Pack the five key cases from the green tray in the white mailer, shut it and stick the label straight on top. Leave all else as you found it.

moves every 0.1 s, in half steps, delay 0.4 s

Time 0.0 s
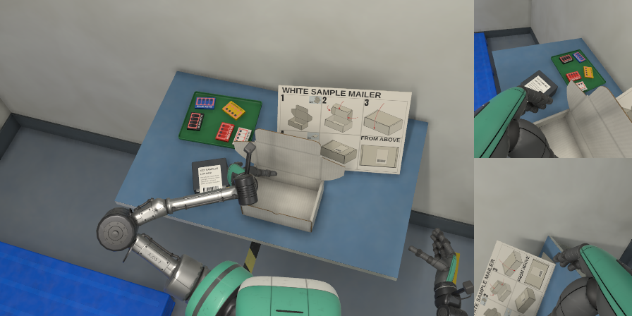C558 R592884408442495582576534556096t515488623i521606624m504606625r487607622l472604602e563910285 L474848454552571547584468456096t515512623i521394624m504394625r487393622l472396602e390809394

hold
Lm500502500
Li498500500m500519499r500511501l500502501
Li496500500m500544485r500542494l502524507
Li495500500m502555462r502563467l506554496
Lm502540457r503550448l507560468
Li498500500m502517470l505538455
Ll501511465
Lm500501494l500500486
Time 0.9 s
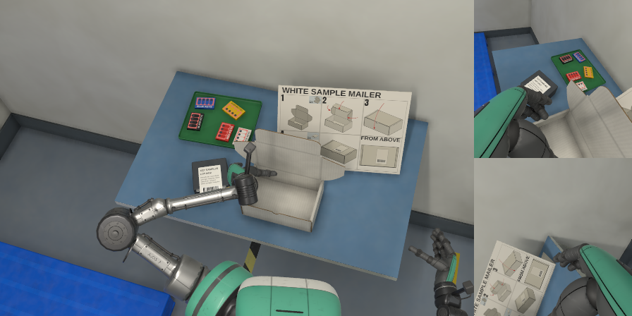C558 R592884408442495582576534556096t515488623i521606624m504606625r487607622l472604602e563910285 L474848454552571547584468456091t515512623i519395624m504417622r487411622l472403606e390809394

Lm500500495r500500498l500498495
Rm500498500 Lr500499496l501499497
Ri498500500m500481499r500489501l500498501 Lr500499496
Ri496500500m500456485r500458494l502476507 Lr500500498l500500499
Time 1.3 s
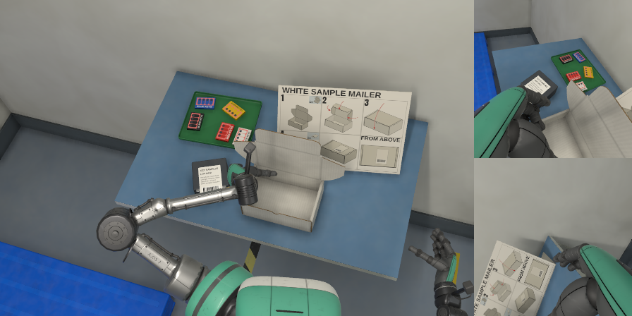C558 R592884408442495582576534556096t515488623i521606624m504606625r487607622l472604602e563910285 L474848454552571547584468456072t515512623i515395624m506457579r490461571l478462564e390809394

Ri495500500m502445462r502437467l506446496 Lr500500499
Rm502460457r503450448l507440468
Ri498500500m502483470r502478457l505462455
Rl501489465
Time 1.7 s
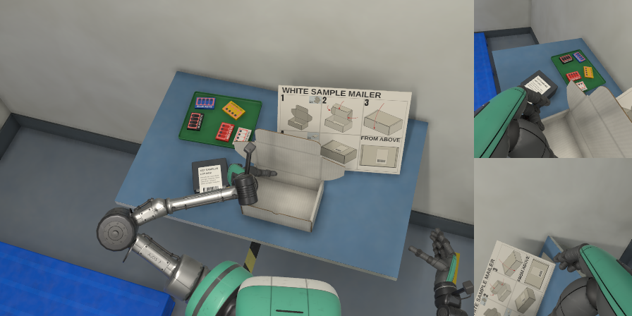C558 R592884408442495582576534556096t515488623i520606624m504593625r487599622l472602603e563910285 L474848454552571547584468456072t515512623i515394624m506457574r490460567l479461560e390809394

Rm500499494l500500486
Rm500500495r500500498l500502495
R503494492499500496500r500500498l500501497
R508488480494498489500r500500498l501500498
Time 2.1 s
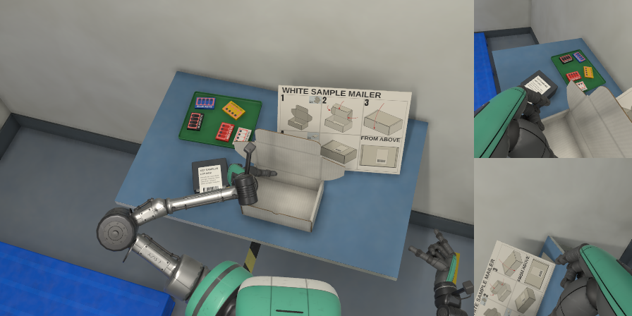C558 R592884408442495582576534556071t515488623i516604624m506544582r490539574l479538576e563910285 L474848454552571547584468456072t515512623i515394624m506457574r490460566l479461560e390809394

R515478465490496482500r500500498l501500499
R522470452489494475500
R525466443486494469500
R528464441484494468500r500501499
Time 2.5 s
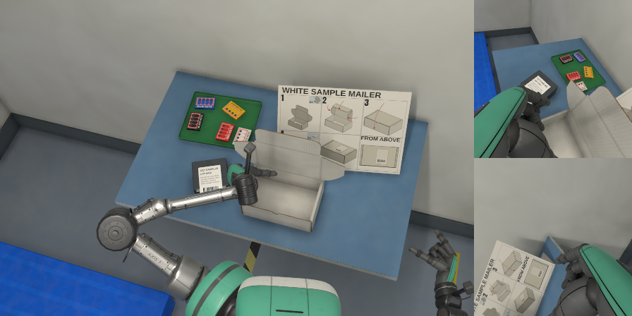C558 R592883407442497582576533555071t515488623i515606624m506544575r490539568l478539561e563910284 L474848454552571547584468456072t515512623i515394624m506457574r490460566l479461560e390809394

R528464441484494468500
R525464441484494468500
R525464441484494468500
R525462441484494468500
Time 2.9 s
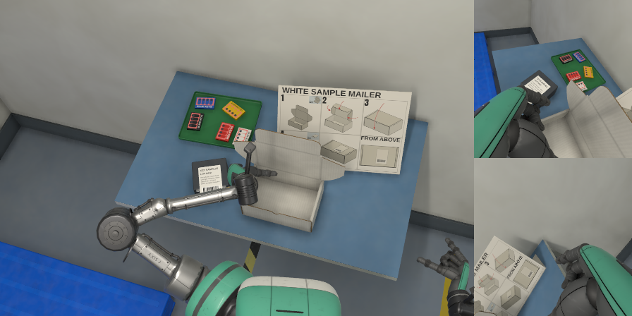C558 R597878397441515579580523555071t515488623i515606624m506544574r490539567l479539560e570905278 L474848454552571547584468456072t515512623i515394624m506457574r490460566l479461560e390809394

R524462442484494468500
R524464442484494468500
R524464442483492469500
R525464441483492469500
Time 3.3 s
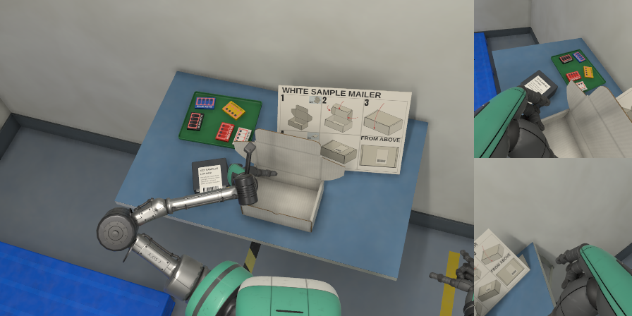C558 R602872384444538574582511556071t515488623i515606624m506544574r490540566l479539560e577897269 L474848454552571547584468456072t515512623i515394624m506457574r490460566l479461560e390809394

R524464442484494468500
R524466442484494468500
R524466442484494468500
R524466442484494468500
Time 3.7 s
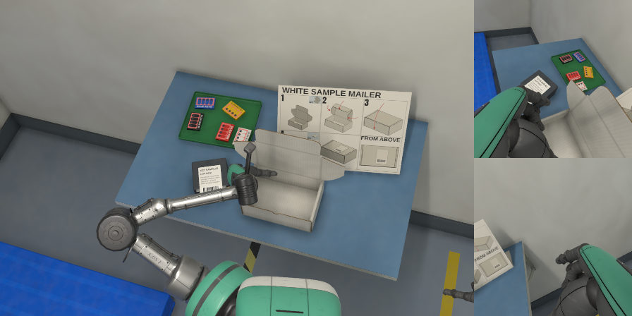C558 R608865372452558566580499560071t515488623i515606624m506544574r490540566l479539560e582888261 L474848454552571547584468456072t515512623i515394624m506457574r490460566l479461560e390809394

R522466443484494468500
R521466442483494469500
R522468443483494469500
R520470446484494470500
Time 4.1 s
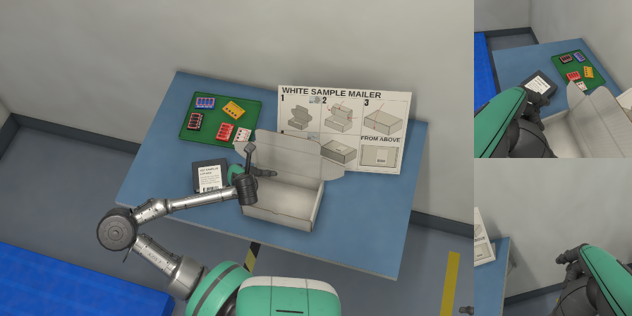C558 R613859359465574557576487563071t515488623i515606624m506544574r490540566l479539560e584882256 L474848454552571547584468456072t515512623i515394624m506457574r490460566l479461560e390809394

R517474455487494476500
R513480467490496482500
R507488482494498489500
hold
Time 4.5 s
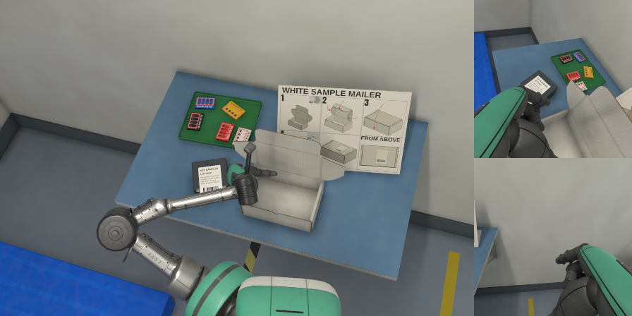C558 R619853347482587547570478568071t515488623i515606624m506544574r490540566l479539560e585877254 L474848454552571547584468456072t515512623i515394624m506457574r490460566l479461560e390809394

hold
hold
B501504505
B504514517
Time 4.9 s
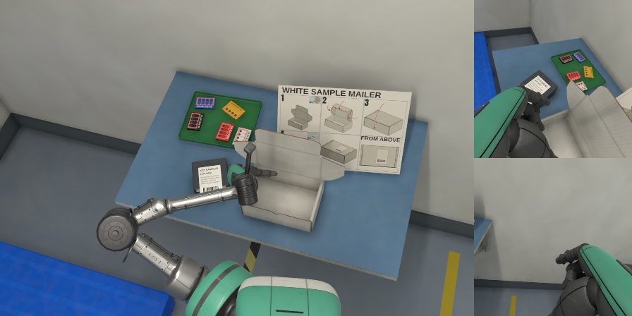C558 R621849341491591541565474571071t515488623i515606624m506544574r490540566l479539560e585876253 L474848454552571547584468456072t515512623i515394624m506457574r490460566l479461560e390809394

B508528533
R493496510499500499500 B511542548
R492496514 B514552560
B515559568
B515561571
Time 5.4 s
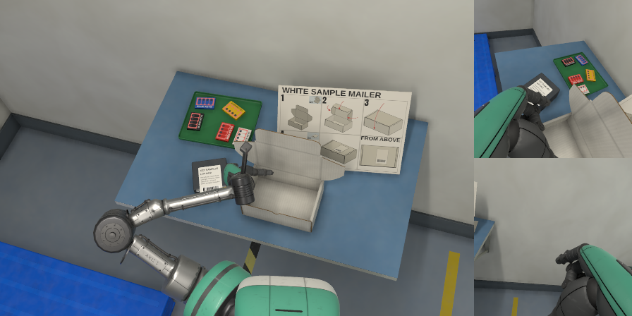C558 R620850344490591541564474572071t515488623i515606624m506544574r490540566l479539560e585876256 L471848454551571548585468457072t515512623i515395624m506457574r490460566l479461560e388809394

R499498496 B514559569
B513553562
B511544552
B508532538
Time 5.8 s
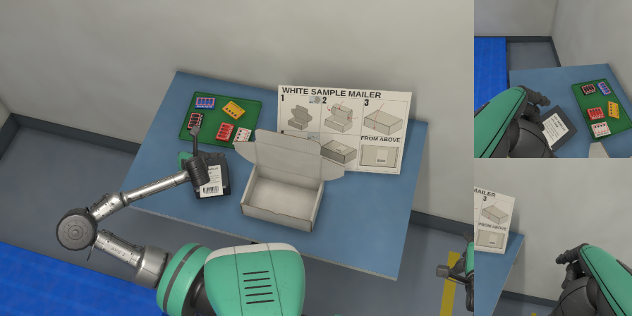C558 R597850390483591538549474583071t515488623i515606624m506544574r490540566l479539560e581875290 L430849471541572556591468474072t515512623i515394624m506457574r490460566l479461560e364809395

B505518522
hold
hold
hold
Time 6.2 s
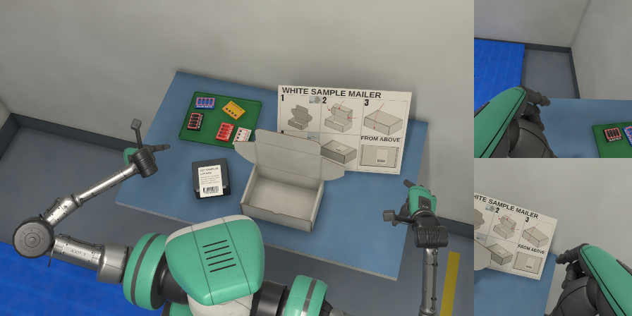C558 R569849426477591534534474590071t515488623i515606624m506544574r490540566l479539560e570875327 L391849477532571562594467490072t515512623i515394624m506457574r490460566l479461560e338809390

hold
hold
hold
hold
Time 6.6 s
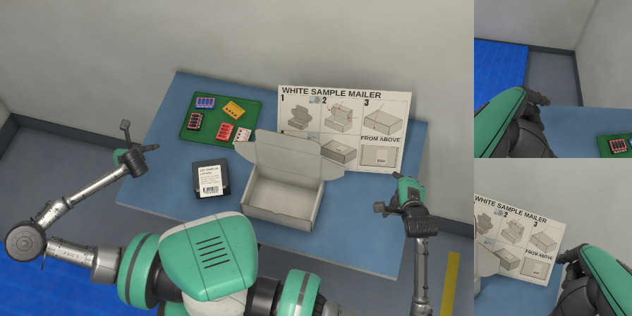C558 R566850429476591534532474591071t515488623i515606624m506544574r490540566l479539560e567875334 L387848476530571563594468492072t515512623i515394624m506457574r490460566l479461560e332809389

hold
hold
hold
hold
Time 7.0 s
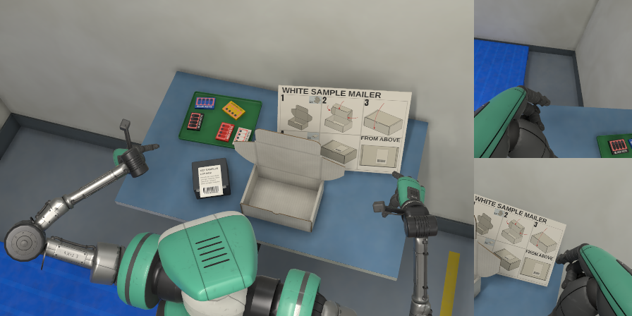C558 R565849430476591534532474591071t515488623i515606624m506544574r490540566l479539560e567876334 L386849477530571563594468492072t515512623i515394624m506457574r490460566l479461560e333809389

L497500503
L496496507499502496500
L492494517496506493500
L485492527493512487500e483536506
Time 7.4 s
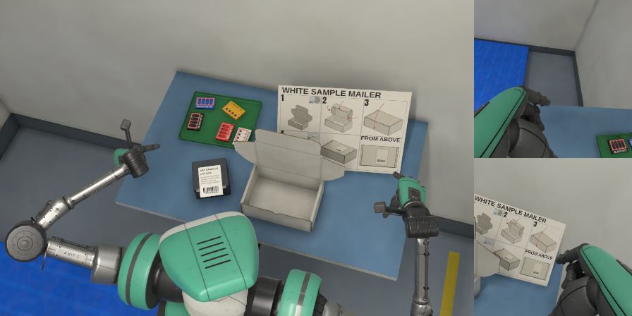C558 R566849429476591534532474591071t515488623i515606624m506544574r490540566l479539560e567875334 L386848476530571563594468492072t515512623i515394624m506457574r490460566l479461560e333809389

L479494535493516484500e479552513
L476496544493520482500e479558516
L476498552491526480500e482562524
L479502561493532479500e485568533
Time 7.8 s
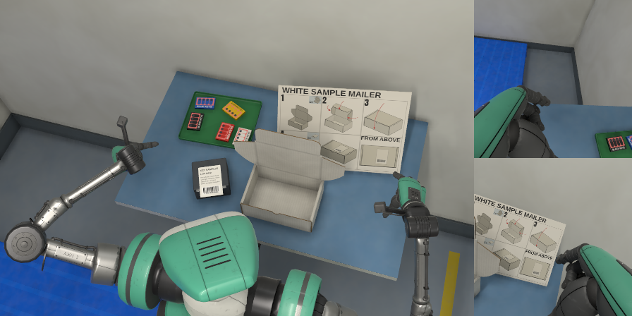C558 R566849429476591534532474591071t515488623i515606624m506544574r490540566l479539560e567875334 L385848479534572561593465490072t515512623i515394624m506457574r490460566l479461560e332811389

L485508567496538479500e490570541
L492516574499544479500e499570552
L503522579503550483500e506570562
L516526583508556486500
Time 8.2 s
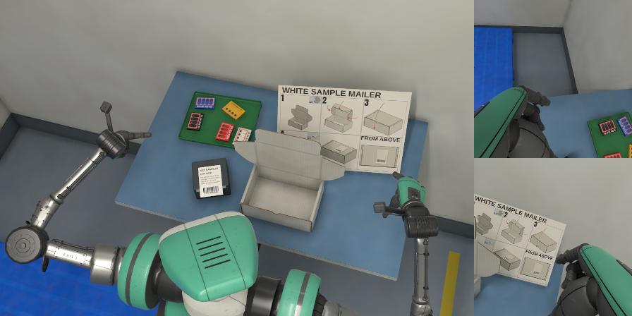C558 R566849429476591534532474591071t515488623i515606624m506544574r490540566l479539560e567876334 L381847488553569549584451478072t515512623i515394624m506457574r490460566l479461560e328822392

L533526586514558491500e527552581
L547524586517560497500e538538586
L560518585523560503500e550518589
L565512582527558510500e557506585
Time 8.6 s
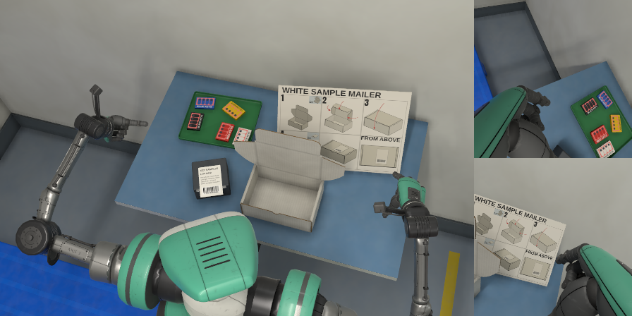C558 R566849429476591534532474591071t515488623i515606624m506544574r490540566l479539560e567876334 L381851500573562530568441457072t515512623i515394624m506457574r490460566l479461560e327837403

L570502578531554517500e561488578
L567492569534552520500e562476568
L561482563535548524500e565464562
L551474556535542527500e562458551
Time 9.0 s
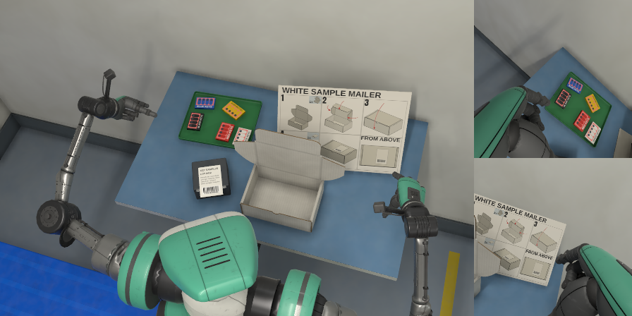C558 R566850429476591534532474591071t515488623i515606624m506544574r490540566l479539560e567876334 L392857519581558499537447424072t515512623i515394624m506457574r490460566l479461560e335845421

L541466549535536530500e558454541
L531460542534530528500e550458527
L521460535531524525500e543460522
L514460528526518523500e534460514
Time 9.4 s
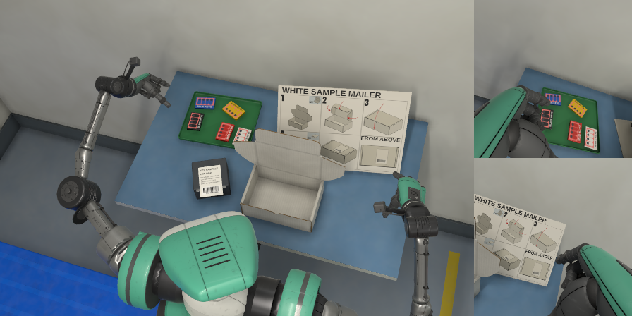C558 R566849429476591534532474591071t515488623i515606624m506544574r490540566l479539560e567875334 L405855532568572485511470405072t515512623i515394624m506457574r490460566l479461560e349841436

L507466521520514520500e530468507
L506474514514510514500e521478504
L501488507509504508500
L500494503
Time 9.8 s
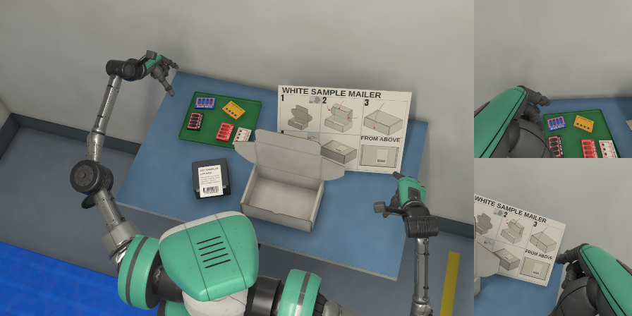C558 R566850429476591534532474591071t515488623i515606624m506544574r490540566l479539560e567875334 L410848541550586490493492401072t515512623i515394624m506457574r490460566l479461560e360832443

hold
hold
hold
R500502500 L501502499
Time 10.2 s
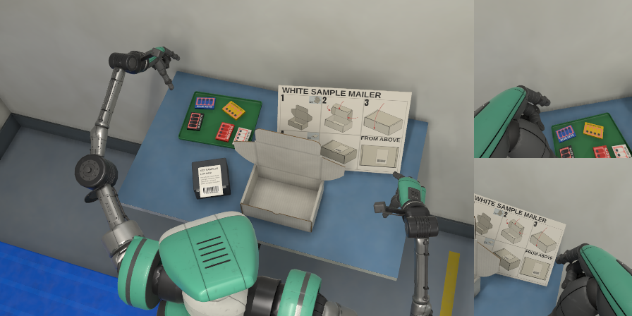C558 R566850429476591534532474591071t515488623i515606624m506544574r490540566l479539560e567876334 L411844544541591495487500401072t515512623i515394624m506457574r490460566l479461560e365827444

R500508500e500512506 L500510500e500520506
R501520501e500526511 L500522503e500540511
R500532503e501542516 L500536503e500558514
R500542503499500501500e501552518 L503542503e497568514
R500552503e499562518 L501552501e496578516
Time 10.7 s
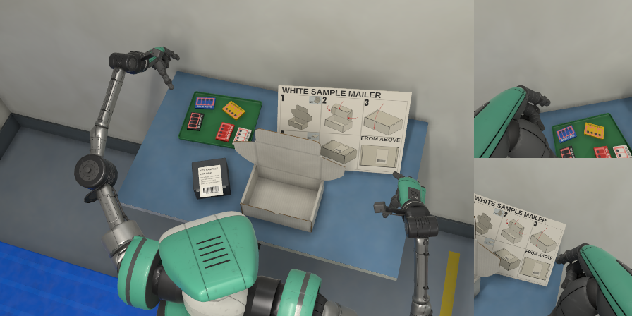C558 R566850429476591534532474591071t515488623i515606624m506544574r490540566l479539560e567876334 L411844544542591495488500401072t515512623i515394624m506457574r490460566l479461560e364827444

R500556503e496564516 L500556500500502500500e494578514
R500554500499500499500e497562514 L499554499e493572513
R500546500e500556514 L500548500e496566513
R500538500e503550514 L500540500499500501500e497560514
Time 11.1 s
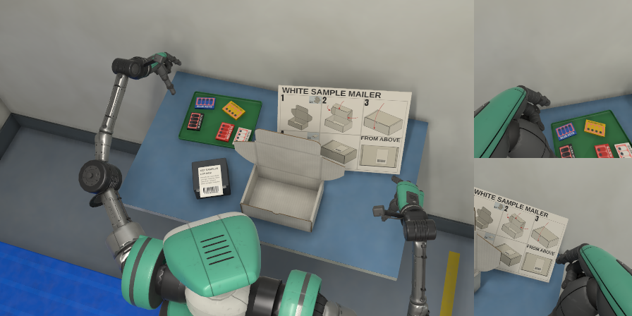C558 R566858430475591534533475591071t515488623i515606624m506544574r490540566l479539560e567884337 L411853544542591495488500401072t515512623i515394624m506457574r490460566l479461560e364838447

R500540500e503550514 L500540500e496558513
R500542500e504552516 L500540500e496560513
R500542500e504554516 L500542500e496564513
R500544500e504554516 L500544500e497566514
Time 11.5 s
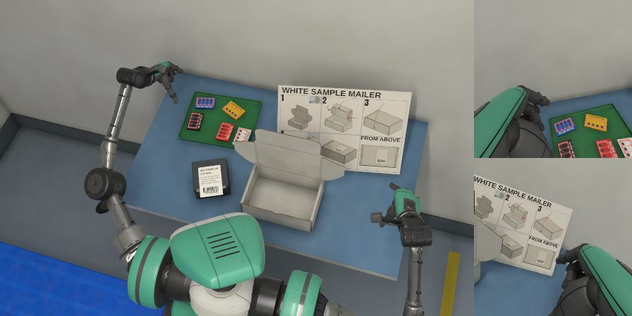C558 R566868430476591533533475591071t515488623i515606624m506544574r490540566l479539560e566897340 L411864545542591494487500401072t515512623i515394624m506457574r490460566l479461560e362854449

R500540500e507552516 L500542500e497564514
R500544500e506554517 L501544499e497568514
R500544500e506554517 L500542497e499568516
R500542500e507554518 L500542500e499566516
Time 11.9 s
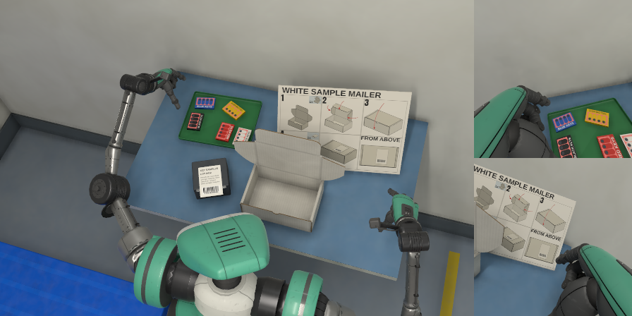C558 R566878430476591533533475591071t515488623i515606624m506544574r490540566l479539560e567907343 L411873545541591494487499401072t515512623i515394624m506457574r490460566l479461560e362866452

R499540499e509552520 L500540500e500566517
R499542499e509554520 L500542497e501570518
R500540497e509554520 L500538497e501570518
R500538497e510552521 L499536496e504570521
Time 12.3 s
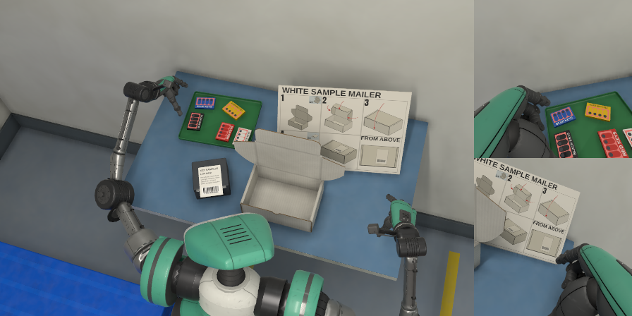C558 R566887431476591533533475591071t515488623i515606624m506544574r490540566l479539560e568919346 L411882545541591494487499401072t515512623i515394624m506457574r490460566l479461560e361880455

R500532497e513548521 L499528496501500499500e507568521
R500524497501500501500e514538520 L499520496503500500500e510560524
R499512496503500500500e511524514 Le511540517
R499500496e506510508 L500498494
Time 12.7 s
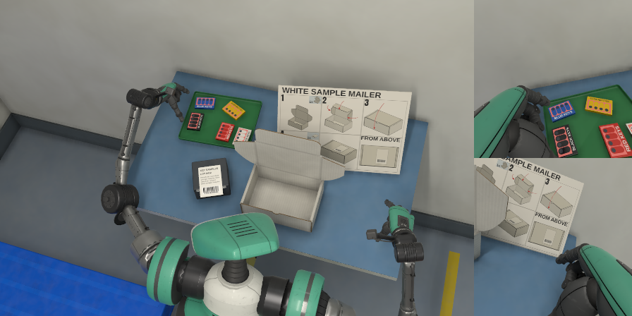C558 R566896430476591533533475591071t515488623i515606624m506544574r490540566l479539560e570930350 L411891545542591494488499401072t515512623i515394624m506457574r490460566l479461560e361894459

L499492496
hold
hold
hold
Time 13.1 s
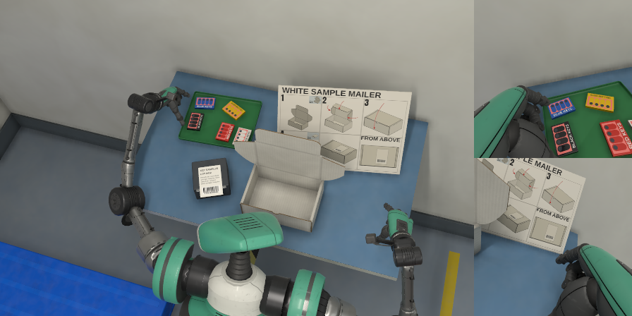C558 R566900430476591534533474591071t515488623i515606624m506544574r490540566l479539560e572939354 L411894544542591495488500401072t515512623i515394624m506457574r490460566l479461560e363906463

hold
L501502499e489492492
Le477478483
Le473472479
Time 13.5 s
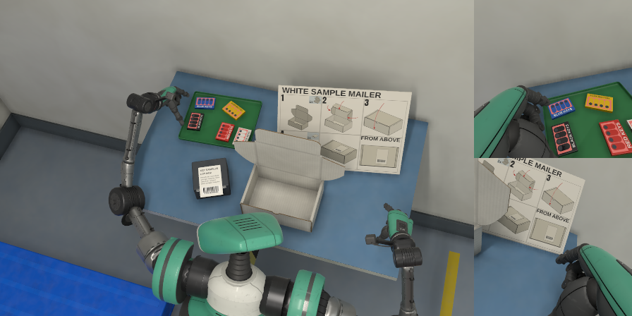C558 R566899429476591535533474591071t515488623i515606624m506544574r490540566l479539560e572938355 L411893544542591495487500401072t515512623i515394624m506457574r490460566l479461560e363906463

L499502499e476472482
L500504500499500499500e479472482
Le482472482
L500500500e484468484
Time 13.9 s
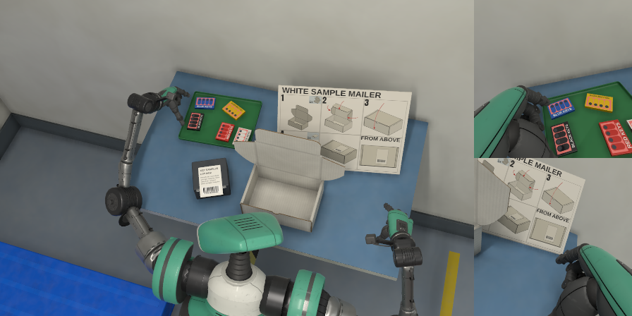C558 R566899429476591535533474591071t515488623i515606624m506544574r490540566l479539560e572938355 L411893544541591495487500401072t515512623i515394624m506457574r490460566l479461560e361904462

L499502499e484474482
Le487476484
L500500500e489472486
Re500500500 L500504500499500499500e491474486
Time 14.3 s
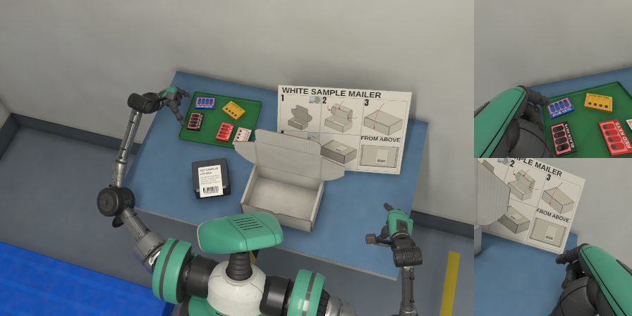C558 R566899430476591534533474591071t515488623i515606624m506544574r490540566l479539560e572938355 L411894544542591495487500401072t515512623i515394624m506457574r490460566l479461560e357898458

Le496480490
hold
hold
hold
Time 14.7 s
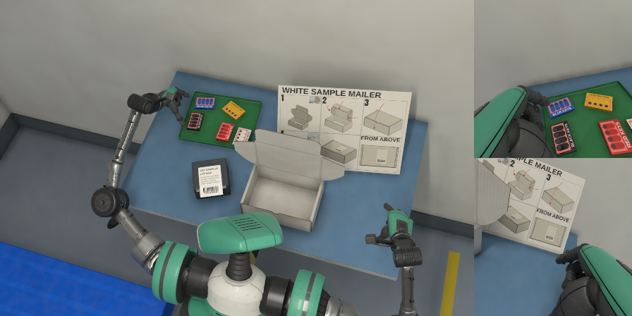C558 R566899429476591534533474591071t515488623i515606624m506544574r490540566l479539560e572938355 L411894544542591495487500401072t515512623i515394624m506457574r490460566l479461560e354892455

L513508499499502496500t500497501i500503501
L528518497499506490500t500491502i500508502
L548532494497512483500t500496501i500504501
L564544493494516477500t500480503i500519503m500500498r500500498l500500498
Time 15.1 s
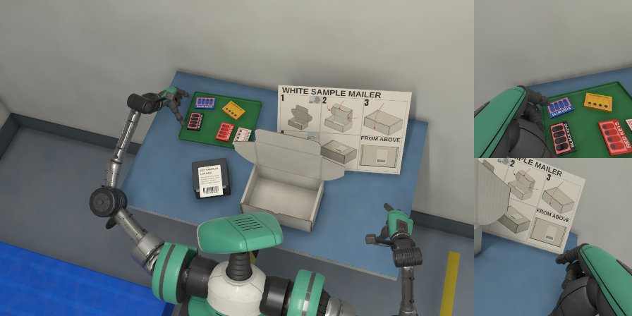C558 R566899429476591534533474591071t515488623i515606624m506544574r490540566l479539560e572938354 L411894544542591495487500401072t515512623i515394624m506457574r490460566l479461560e353889453

L575550493493518473500t500497500i500504500m501500500r499500500l501500500
L581554493494520472500t500491501i500510501m500500499r500500499l500500499e509524514
L574560494494518475500t501478499i501522499m500500497r500499498l500500498e509524511
L561562496496514479500t500503499i500498499m500500501r500500501l500500501
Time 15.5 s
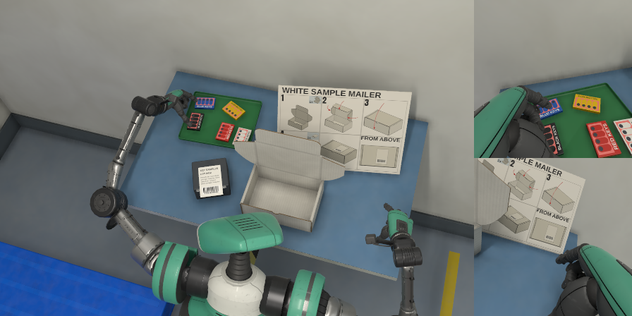C558 R566899429476591534533474591071t515488623i515606624m506544574r490540566l479539560e572938354 L418898543549587491482500402062t515506625i515401626m506457574r490460566l479461560e353892454

L535554496497508486500t500511498i500487498m500500502
L513542499
L500522500
L500508500
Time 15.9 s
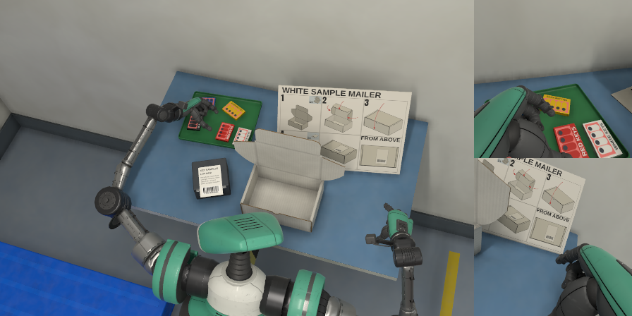C558 R566899430476591534533474591071t515488623i515606624m506544574r490540566l479539560e572939354 L434910541562576480469500405032t516486626i516422627m506457572r490459564l478461558e355897456

hold
hold
L503516500
L507530499
